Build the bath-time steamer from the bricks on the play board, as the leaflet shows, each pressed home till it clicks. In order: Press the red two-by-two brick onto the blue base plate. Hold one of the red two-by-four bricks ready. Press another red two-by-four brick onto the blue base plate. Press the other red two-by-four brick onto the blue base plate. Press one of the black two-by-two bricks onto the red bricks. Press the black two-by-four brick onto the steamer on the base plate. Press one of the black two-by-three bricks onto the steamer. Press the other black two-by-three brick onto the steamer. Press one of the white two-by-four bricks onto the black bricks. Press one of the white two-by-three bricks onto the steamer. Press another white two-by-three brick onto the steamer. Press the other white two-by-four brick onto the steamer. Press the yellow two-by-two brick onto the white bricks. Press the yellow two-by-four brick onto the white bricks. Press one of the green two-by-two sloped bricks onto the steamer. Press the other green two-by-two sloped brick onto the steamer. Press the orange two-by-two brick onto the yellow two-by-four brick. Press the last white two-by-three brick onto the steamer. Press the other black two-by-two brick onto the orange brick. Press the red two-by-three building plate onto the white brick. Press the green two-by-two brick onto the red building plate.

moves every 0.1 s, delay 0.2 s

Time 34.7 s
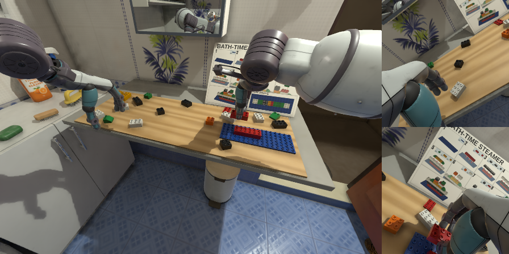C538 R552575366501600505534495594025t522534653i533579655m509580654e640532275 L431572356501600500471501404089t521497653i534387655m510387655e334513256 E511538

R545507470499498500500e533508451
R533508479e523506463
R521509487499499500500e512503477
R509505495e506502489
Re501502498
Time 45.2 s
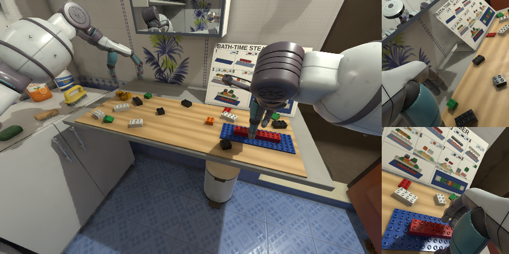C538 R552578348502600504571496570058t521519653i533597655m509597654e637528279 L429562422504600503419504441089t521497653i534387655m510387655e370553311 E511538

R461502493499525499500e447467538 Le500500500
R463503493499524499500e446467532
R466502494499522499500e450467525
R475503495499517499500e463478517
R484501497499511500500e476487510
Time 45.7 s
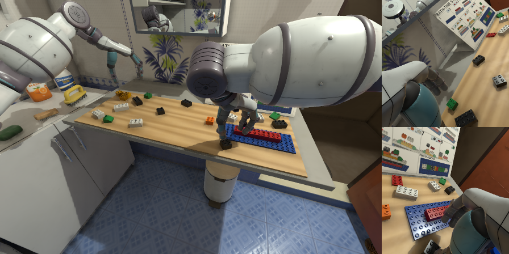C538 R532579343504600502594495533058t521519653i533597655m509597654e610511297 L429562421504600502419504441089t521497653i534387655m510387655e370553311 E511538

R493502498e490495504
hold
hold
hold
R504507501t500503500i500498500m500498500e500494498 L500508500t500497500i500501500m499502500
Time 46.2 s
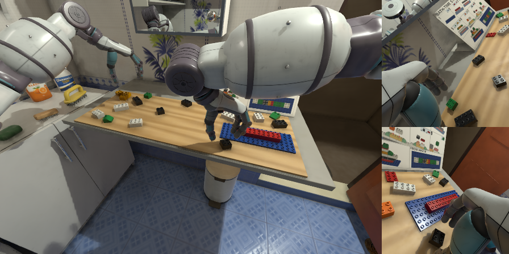C538 R528579342504600501597496523058t521519653i533597655m509597654e604507299 L429561421504600503419505441089t521497653i534387655m510387655e370553311 E511538

R507514502500499500500t500506500i500495500m500495500e499487496 L500517500t500494500i500505500m499505500
R507518502e497484496 L500524500500501500500t500491500i500508500m500508500
R505519501500499500500t500504500i500495500m500495500e496485497 L500526500t500489500i500510500m500510500
R503515501t500503500i500495500m500495500e495487498 L500527500t500490500i500510500m500510500
R501510500t500503500i500495500m500495500e495491499 L500527500t500496500i500502500m500502499
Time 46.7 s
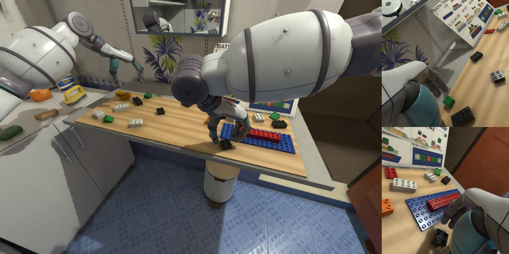C538 R531587343504600501597496524047t521524653i533592655m509592654e603502298 L429571421504600502419504442072t522488653i534395655m509396655e369557309 E511538

R500505500t500503500i500495500m500495500 L500524500t501486499i500507500m500507499
Rt500503500i500495500m500495500 L500520501t499500500i500502500m500502500
Rt500504500i500495500m500495500 L500511500t500499500
Rt500504500i500495500m500495500 Lt499504501i500500499
Rt500504500i500495500m500495500 L500499500500500501500i500501500
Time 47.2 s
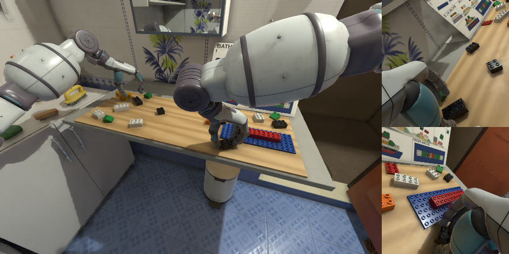C538 R531590343504600501597496525034t521529653i533583655m509584654e601499298 L429582421504600502419504442057t521480653i534402655m509403654e368562307 E511538

Rt500504500i500495500m500495500 Lt500501500
Rt500501500i500499500m499500500
R500499500t501513497i499494498m499495498 L500501500
R500494500t502527492i499488496m499489495e496488497
R501488500t504536488i498483494m499484493e497482494
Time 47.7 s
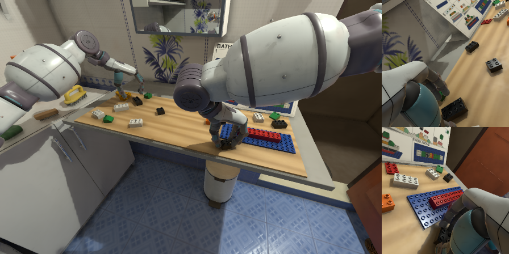C538 R531589343504600501597496525028t521531653i533579655m509580654e602499298 L429582421503600502419504442058t521481653i534403655m509403654e368562308 E511538

R503483501500497500500t504534488 Li500499500
R509482502500493500500t504535488i497482494m499483493
R518482505500487500500 L501500500
R526484506500481500500
R531487507500477500500e545503471
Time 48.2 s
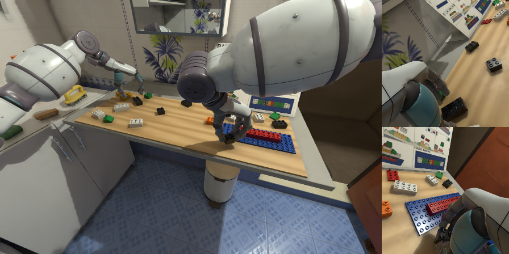C538 R535581344505600501594495535025t521533653i533579654m509579654e606492292 L429582421503600502419504442058t521481653i534403655m509402654e368562308 E511538

R533490508500476500500e547507468
R534494508500475501500e548508463
R534496508500475501500e550519462
R534496508501475501500e551530461
R534498508501475501500e545526459
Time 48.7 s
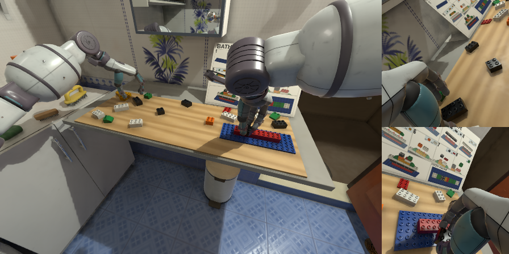C538 R552576349504600502569496572025t521533653i533579654m509579654e630497275 L429582421503600502419504442058t521481653i534403655m509402654e368562308 E511538

R533499508501476501500
R529500507501479501500
R521500505501484501500
R513500504501490500500
R506501502500495500500
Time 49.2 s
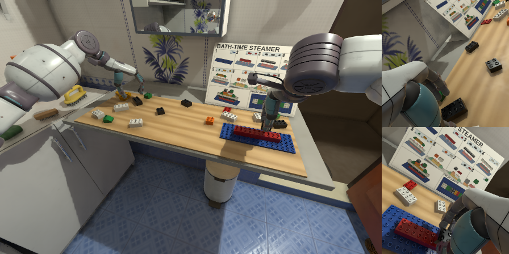C538 R567575353502600504535496594025t521533653i533579654m509579654e649507256 L429582421503600503419504442058t521481653i534403655m509402654e368562308 E511538

R502501501500499501500
hold
hold
hold
hold
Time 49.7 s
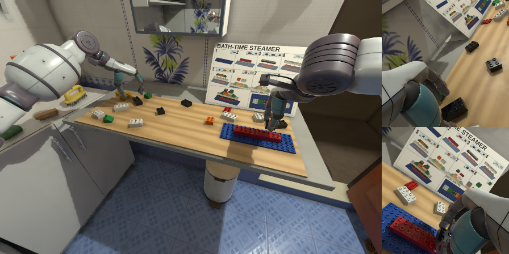C538 R569575353501600504531495595025t521533653i533579654m509579654e651508253 L429582421503600502419504442058t521481653i534403655m509402654e368562308 E511538

L500500499
L500499499
L500498499
hold
hold
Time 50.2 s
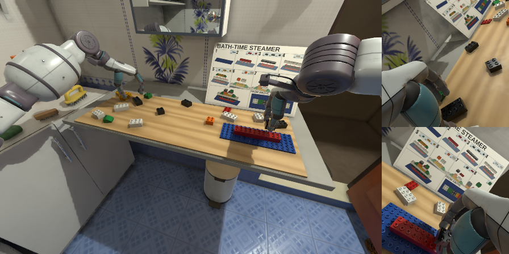C538 R569575353501600504531495595025t521533653i533579654m509579654e651508253 L429581421503600502419504442058t521481653i534403655m509402654e368561307 E511538

hold
R500506499500499500500 L503507502t500497500i500503500m500502500
R500511499500498501500 L507514504t500495500i500505500m500505500
R500514500e502503499 L508520505t500495500i500505500
R500513500 L506520504t500496500i500505500m500505500
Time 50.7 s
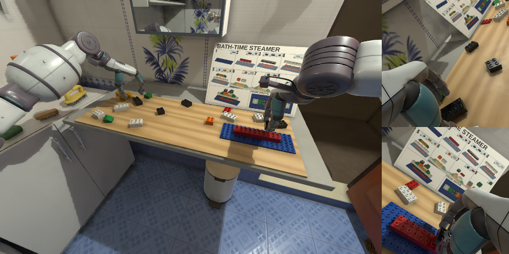C538 R569578353501600504530496595025t521533653i533579654m509579654e651510253 L430584422503600502419504442054t521479653i534405655m509405654e369563308 E511538

R500510500 L502516502t500496500i500505500m500505500
R500508500t503535488 L500512501500499499500t500496500i500505500m500505500
R498504501 L500505500t500496500i500505500m500505500
R497502501 L500502500500500500500t500496500i500505500m500505500
R500502501 Lt500496500i500505500m500505500
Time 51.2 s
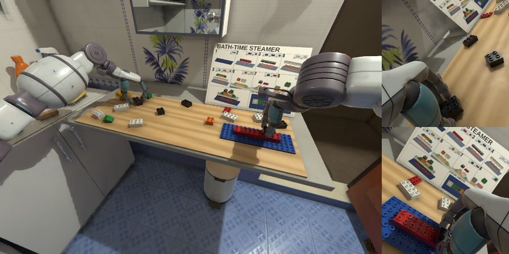C538 R569583353500600504530496595025t521533653i533579654m509579654e651511254 L432592423504600502419504441039t522473653i534413655m509413654e369566308 E511538

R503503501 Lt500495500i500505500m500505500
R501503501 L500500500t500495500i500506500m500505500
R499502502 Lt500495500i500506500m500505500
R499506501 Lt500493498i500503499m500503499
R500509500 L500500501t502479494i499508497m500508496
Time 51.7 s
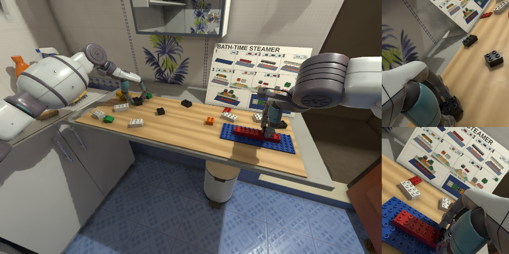C538 R569583354500600504530496595025t521533653i533578654m509579654e651512255 L432592423503600502419504442029t522469654i534420655m509419655e369566308 E511538

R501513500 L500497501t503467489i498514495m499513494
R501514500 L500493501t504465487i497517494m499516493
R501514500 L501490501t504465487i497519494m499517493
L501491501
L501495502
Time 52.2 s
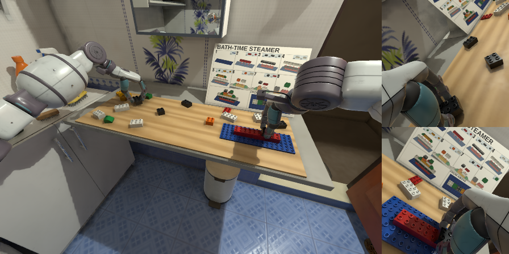C538 R569584354500600505530495595025t521533653i533579654m509579654e652513255 L432589423503600502419504442025t522465653i533420655m509420654e370565309 E511538

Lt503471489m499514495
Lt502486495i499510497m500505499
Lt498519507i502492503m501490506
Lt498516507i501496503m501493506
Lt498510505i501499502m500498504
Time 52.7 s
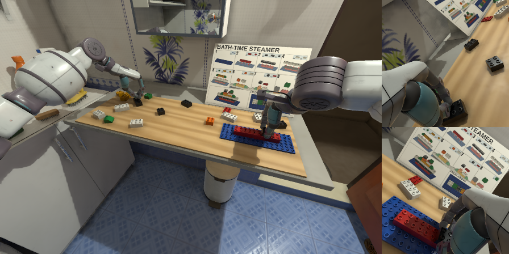C538 R569584354500600505530495595025t521533653i533579654m509579654e652513255 L432587423503600502419504442000t523445648i533430653m509433651e370565309 E511538

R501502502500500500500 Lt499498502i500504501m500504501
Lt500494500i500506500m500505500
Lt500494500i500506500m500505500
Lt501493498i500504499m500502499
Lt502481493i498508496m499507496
